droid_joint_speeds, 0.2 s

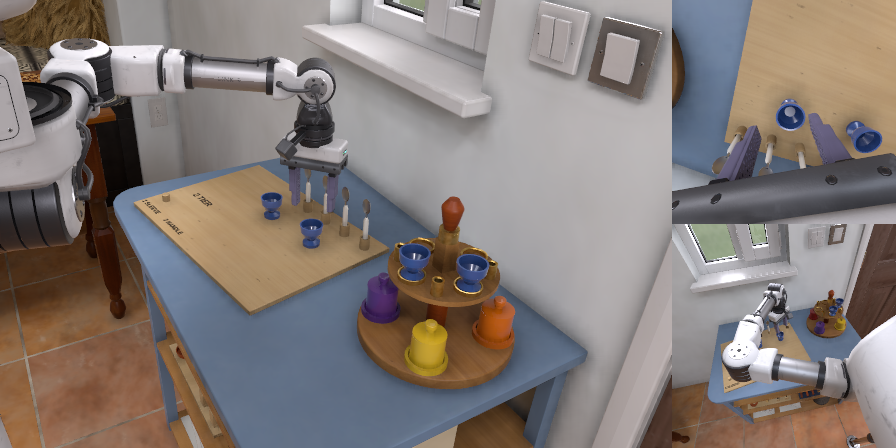R joints -63 94 92 103 -94 -87 -69, 733 95 114, 0 -1 -100, -48 88 0, 57. Torso joints 609. Base. Camera 96 -630 644, 59 62 -51, 73 -68 3

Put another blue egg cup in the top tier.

[0.01, -0.15, 0.17, -0.13, 0.18, 0.13, 0.08, 0.48, 0.004, 0.000, 0.000, 0.00]
